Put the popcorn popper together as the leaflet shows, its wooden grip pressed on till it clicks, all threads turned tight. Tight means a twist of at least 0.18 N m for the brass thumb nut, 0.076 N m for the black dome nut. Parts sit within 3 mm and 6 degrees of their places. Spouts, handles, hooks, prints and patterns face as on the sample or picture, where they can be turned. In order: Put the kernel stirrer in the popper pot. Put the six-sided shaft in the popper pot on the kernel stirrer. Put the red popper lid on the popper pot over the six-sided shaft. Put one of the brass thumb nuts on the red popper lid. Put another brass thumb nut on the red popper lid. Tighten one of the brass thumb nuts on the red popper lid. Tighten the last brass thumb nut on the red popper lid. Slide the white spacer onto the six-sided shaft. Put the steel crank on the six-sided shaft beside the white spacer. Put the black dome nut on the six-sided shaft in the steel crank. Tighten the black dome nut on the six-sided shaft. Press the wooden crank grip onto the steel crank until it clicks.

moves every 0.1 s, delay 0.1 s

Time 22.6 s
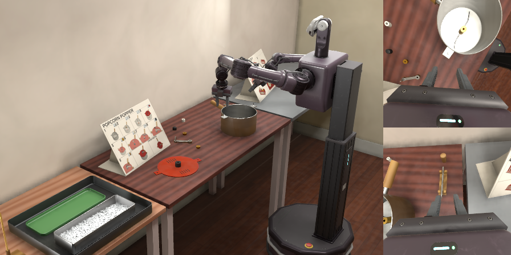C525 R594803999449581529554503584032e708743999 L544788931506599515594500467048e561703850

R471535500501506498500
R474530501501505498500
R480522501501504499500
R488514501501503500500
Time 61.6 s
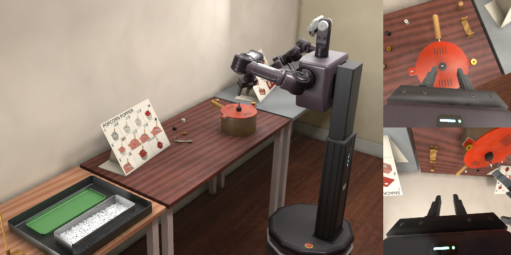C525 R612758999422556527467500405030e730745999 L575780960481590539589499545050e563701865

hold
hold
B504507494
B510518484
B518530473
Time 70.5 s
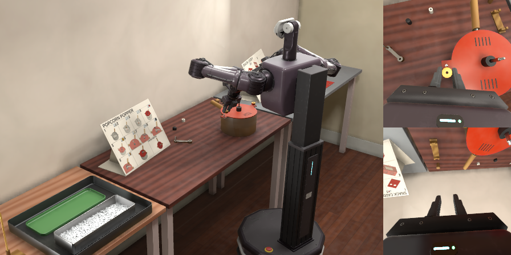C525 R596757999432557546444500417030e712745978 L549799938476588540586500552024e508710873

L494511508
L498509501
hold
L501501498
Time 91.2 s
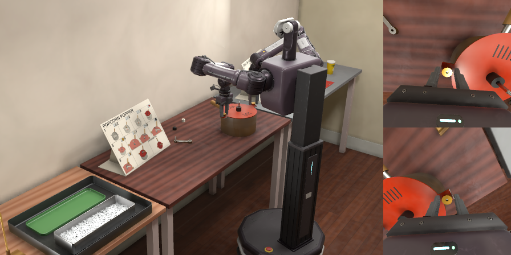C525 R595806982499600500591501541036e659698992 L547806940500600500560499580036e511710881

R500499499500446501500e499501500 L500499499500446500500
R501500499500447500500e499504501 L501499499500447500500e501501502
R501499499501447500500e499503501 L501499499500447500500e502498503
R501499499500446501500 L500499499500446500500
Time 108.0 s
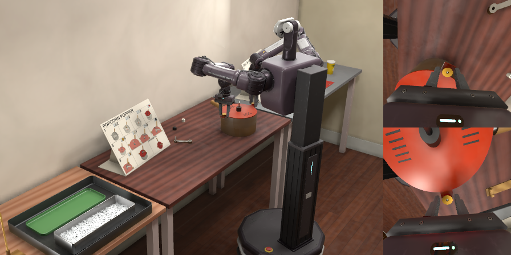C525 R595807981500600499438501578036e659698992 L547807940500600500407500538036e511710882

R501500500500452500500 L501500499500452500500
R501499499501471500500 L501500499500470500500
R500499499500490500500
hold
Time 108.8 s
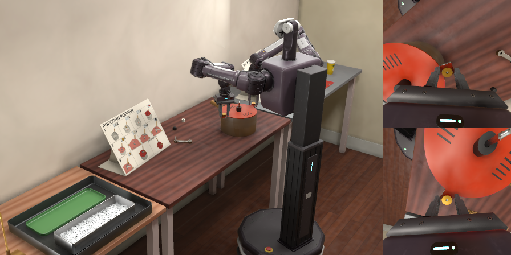C525 R595807982500600499403500523032e658697991 L547807940500600500404500473036e510712882

hold
hold
R501499499500504500500 L501500499500504500500e501496502
R501499499500522500500 L501500499500521500500e503493504
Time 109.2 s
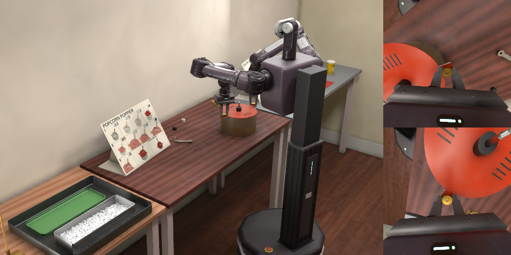C525 R595807982500600499403500523024e658697991 L547807940500600500404500473023e510712882

R501499499500540500500 L501500499500540500500
R501499499500548500500 L501500499500549500500
R500499499500550500500 L501500499500550500500
R500499499500550500500 L501500499500550500500e504490504
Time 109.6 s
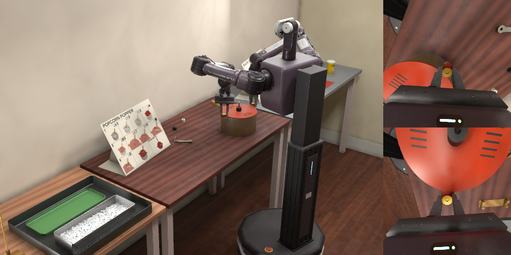C525 R595807982500600499427500568024e660701993 L547807940500600500403500524023e511709882

R500499499500550499500 L501500499500550500500
R501499499500550499500 L501500499500550500500
R501499499500550500500e501508502 L501500499500550500500e505490504
R501499499499550500500 L501500499500550500500
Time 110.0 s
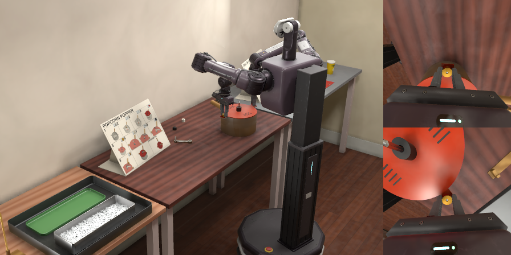C525 R595807982499600500494500600024e662706994 L547807940500600500446500584023e512705883

R501499499499550500500 L501500499500550500500
R501499499499550500500 L501500499500550500500e505490504
R500499499499550500500 L501500499500550500500
R500499498499550500500e499507501 L501500499500550500500
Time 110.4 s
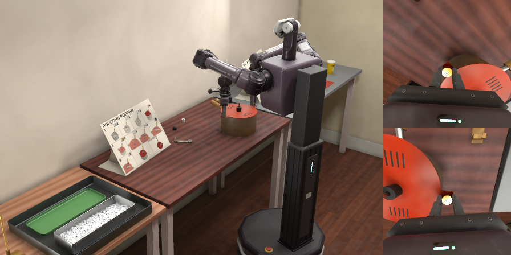C525 R595807982499600500565501576024e663709995 L547807940500600500520500598023e515700884

R500499498499550500500e498500500 L501500499500550500500
R500499498499550500500e497497499 L501500499500550500500e502498503
R500499498499551500500 L501500499500551500500
R500499498500550500500e499505501 L501500499500550500500e501502502
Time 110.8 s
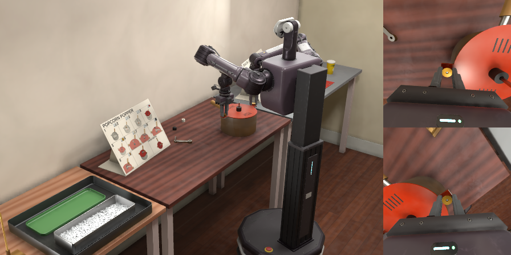C525 R595807982499600500600501510024e663710995 L547807940500600500582500557023e516696885

R500499498500550500500e496498499 L501500499500550500500e500503502
R500499499500550500500 L501500499500550500500
R500499499499550500500e497502500 L501500499500550500500e500503502
R500499499499550500500e496496499 L501500499500550500500
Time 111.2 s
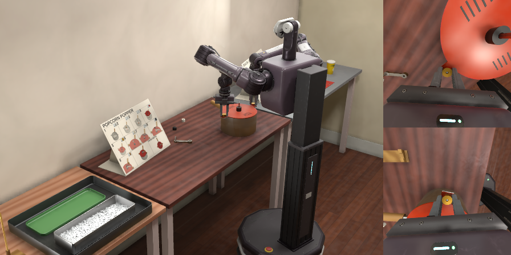C525 R595807982500600501578501438024e663711995 L547807940500600500599500484023e517696885

R500499498500550499500 L501500499500550500500e499504502
R500499498500550499500e496503500 L500500499500550500500
R500499499499547500500e497498499 L500500499500547500500e501501502
R501499499500530500500 L501500499500530500500
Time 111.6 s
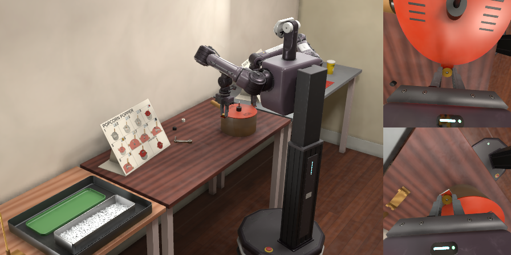C525 R595807982500600500514500401024e662711995 L547807940500600500561500420023e517696885

R501499500500511500500 L501500499500511500500
R500499500
hold
R500499500500502500519 L501500498500502500519
hold
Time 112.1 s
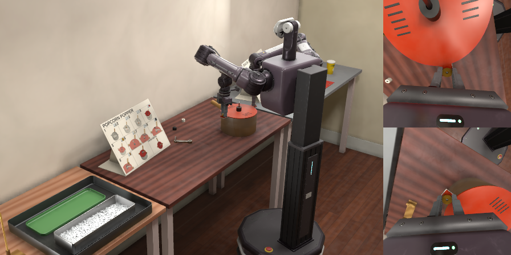C525 R595807981500600500489500401023e662710995 L547807940500600500539500408023e517696885

hold
hold
hold
hold
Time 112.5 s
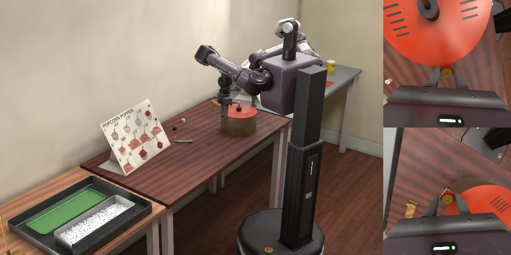C525 R595807982500600500488500401042e662710995 L547807940500600500538500407034e517696885

R501500499500497500500 L501499500500496500500
R501500499500481500500 L501499500500478500500
R500499499500466501500e496493498 L500499499500459500500
R500499499500459501500 L500499499500450500500
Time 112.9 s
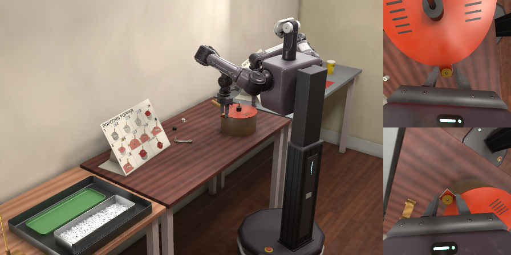C525 R595807982500600500499500400042e662710995 L547807940500600500550500414042e516697885

R500499499501458500500 L500499499500452500500
R501500499501457500500e495492498 L500499499500470500500
R501500499500457500500 L500500499500489500500
R501499499500458500500 L501500499
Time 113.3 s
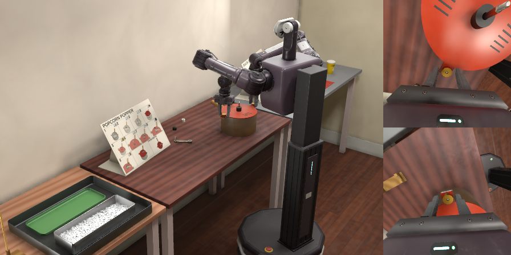C525 R595807982500600500559500419042e661706994 L547807940501600500592499460042e514702884

R500499499500461501500e496493497
R501499499500476501500
R501499499500492500500
hold
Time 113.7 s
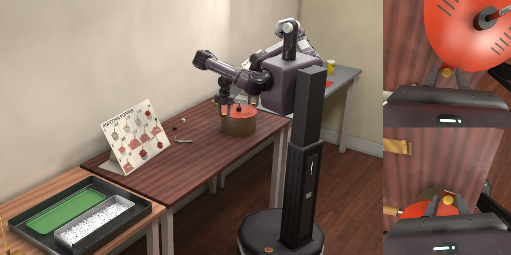C525 R595807981499600500592501460042e660703993 L547807940500600500593499462042e514702884

hold
hold
hold
R501488500 L501489499
R504477502 L499478500501499501504
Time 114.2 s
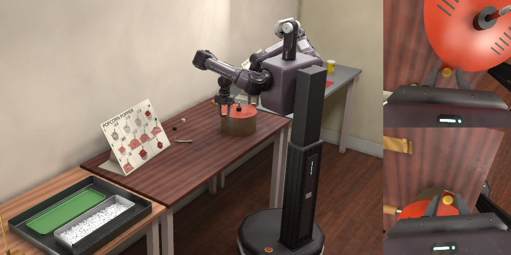C525 R595807981500600500592500461042e660703993 L547807940500600500593499462042e514702884

R513476508 L489476507503496502500
R522481515 L480481515505491503500
R522489517 L472493521507488503500
R518497513 L468505524509486503500e497506499
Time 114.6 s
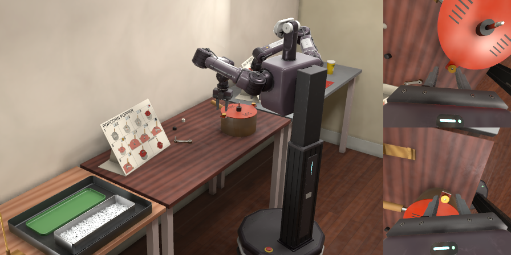C525 R600798985499600500592501461042e669699993 L542798943498600504595503469042e514698880

R510500506 L466514524510485503500
R503499501 L467517524510485503500
L467517523511485503500
L468517523511486503500
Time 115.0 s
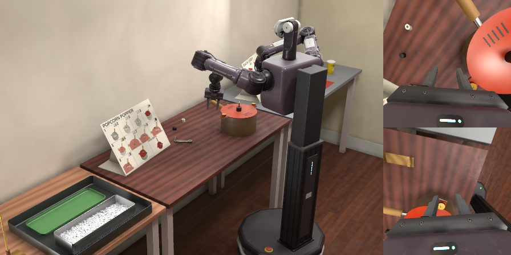C525 R605797989500600500592500461042e674699992 L528803955491598516599510491046e512702880

L468517523511486502500
L469517523512486501500
L468517524512486501500
L468517524512486501500e500519506
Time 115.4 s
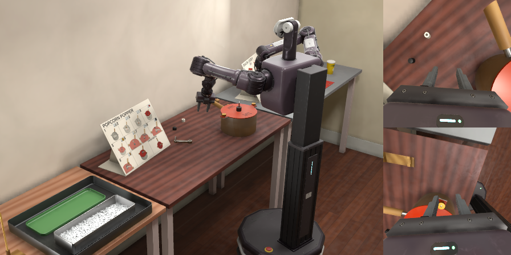C525 R605797989500600500592500461042e674699992 L514811965484594530598512515046e510710880

L468516524513486500500e501518507
L469516523513487499500
L472515521512488499500
L475513519511490499500
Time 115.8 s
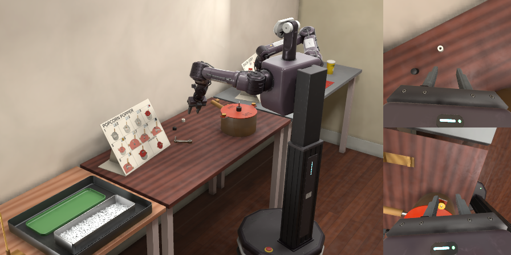C525 R605797989500600500592500461042e674699992 L499819976476588542593507537046e510718882

L481509515509492499500
L488506510506495499500
L495502504503498500500
hold
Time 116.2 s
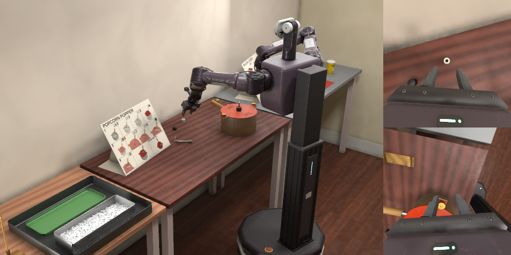C525 R605797989500600500592500461042e674699992 L490823983472582549587500549046e511726884

hold
L498508505
L495518511
L493525514
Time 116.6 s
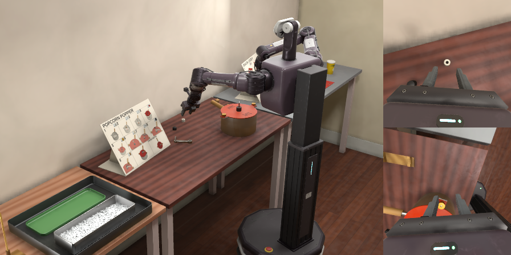C525 R605797989500600500592500461042e674699992 L489825984472582550587500549046e511727885

L492525515
L493521512
L495514508
L498506503
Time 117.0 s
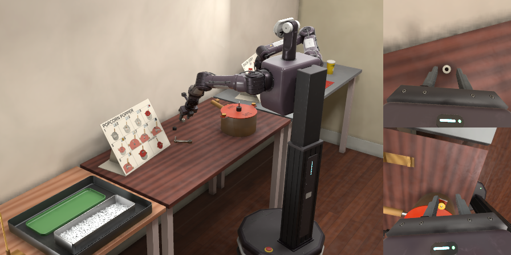C525 R605797989500600500592500461042e674699992 L485836991472582550587500549046e517736894

L500501500
hold
L500499498501499500460
L500499498500499500460
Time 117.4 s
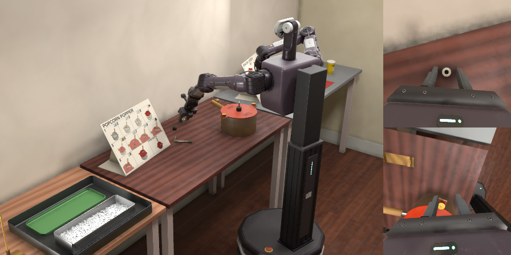C525 R605797989500600500592500461042e674699992 L485838992472582550587500549046e519739896

L501499499500500500460
hold
hold
L500499498500500500467
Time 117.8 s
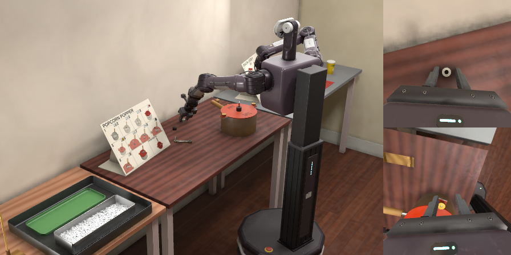C525 R605797989500600500592500461042e674699992 L485838992472582550587500550033e519739895

hold
hold
hold
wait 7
L501488498
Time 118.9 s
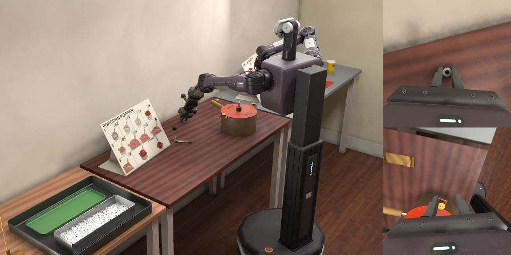C525 R605797989500600500592500461042e674699992 L485838992472582550587500550020e519739895

L504477497
L515469493500502500500
L527467487500503500500
L535469483500504500500e488474483
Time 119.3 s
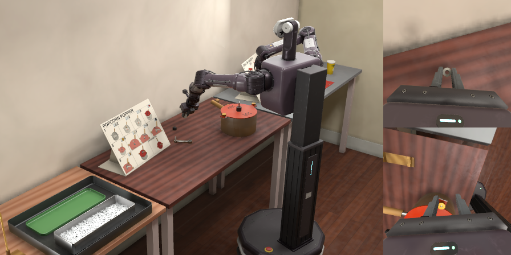C525 R605797989500600500592500461042e674699992 L487830991472582550587500549020e515732892

L541472481499504500500
L544473481499505499500
L544474481500505499500
L544474481500505500500
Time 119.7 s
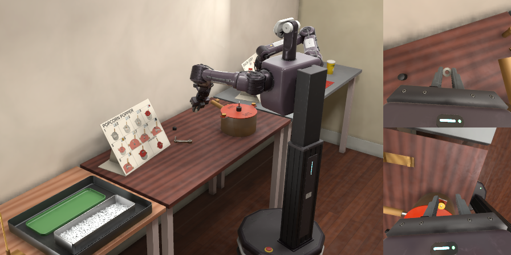C525 R605797989500600500592500461042e674699992 L507815982476582552591500542020e510721883

L544474480500505500500
L545473481499505499500e499485493
L545474481499504499500e501484497
L544474481500504500500e502485499
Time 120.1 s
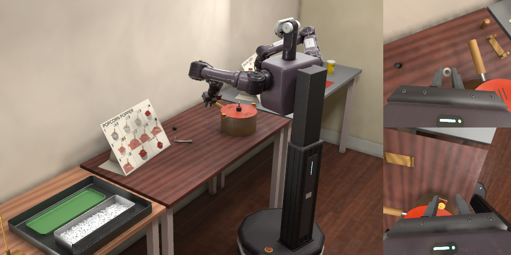C525 R605797989500600500592500461042e674699992 L526804974480582553594499535020e508714876

L544474480500505500500e503486501
L544474480500505500500
L544474481500505500500
L545476481500504500500
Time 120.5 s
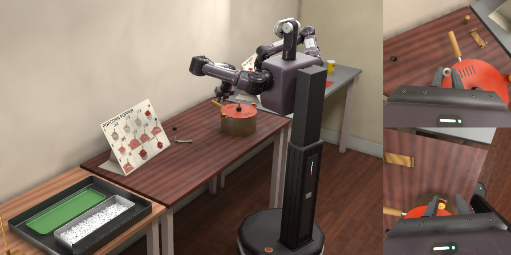C525 R605797989500600500592500461042e674699992 L543794966484582555596499529020e509708876

L546479480500504500500
L544485481500505500500e513484519
L540491482500504500500
R500500499 L531496486500503500500
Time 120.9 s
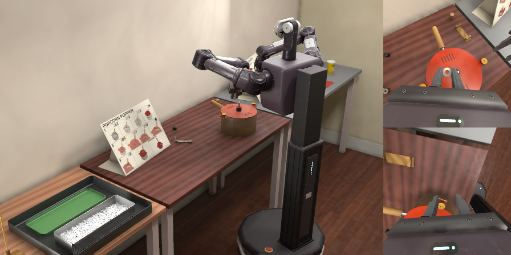C525 R605797989500600500592500461042e674699992 L565785957488582556598500522020e513701882

L522499490
L511500494500501499500
hold
L500499499
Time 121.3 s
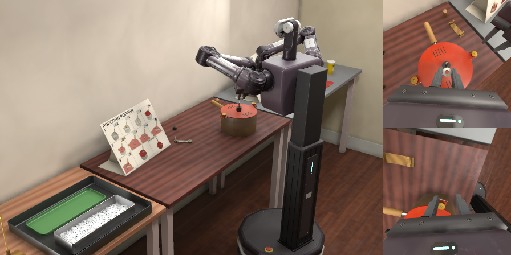C525 R605797989500600500592500461042e674699992 L573784954489582557598499520020e517698888

hold
hold
hold
L498502507
L496504515
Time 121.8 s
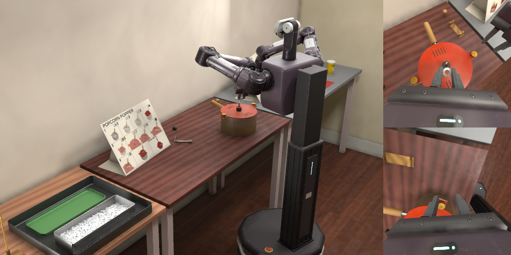C525 R605797989500600500592500461042e674699992 L573784954490582557598499520020e517698888

L496508517
L497511514500500500500
L498512507
L500511501
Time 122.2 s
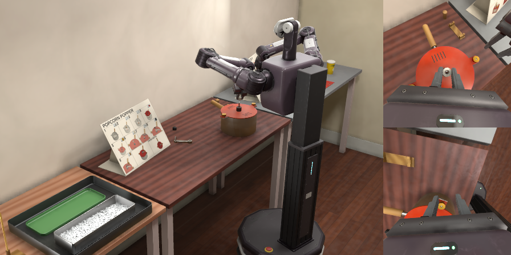C525 R605797989500600500592500461042e674699992 L571788961489582556598499520020e517702890

L501510498
L501509498
L500506499
hold
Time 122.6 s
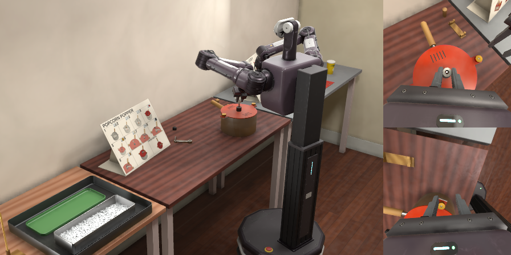C525 R605797989500600500592500461042e674699992 L571792961489582556598499520020e517705892

hold
hold
L500506498
L500513498
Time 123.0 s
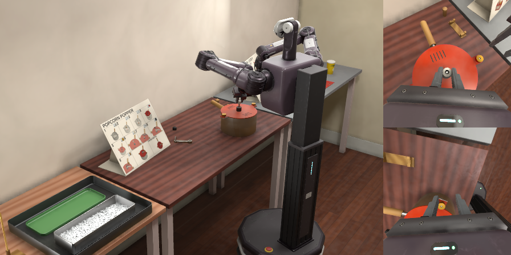C525 R605797989500600500592500461042e674699992 L571793962489582556598499520020e517705892

L501514499
L500512499
L500507499
hold
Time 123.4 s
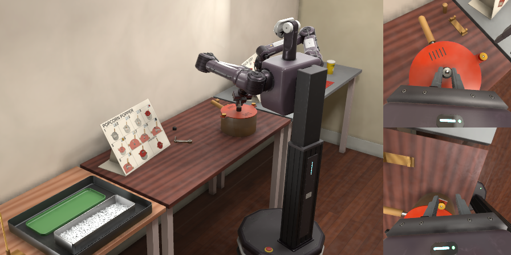C525 R605797989500600500592500461042e674699992 L571799962489582556598499520020e517709893

hold
L500499498500500500522
hold
hold
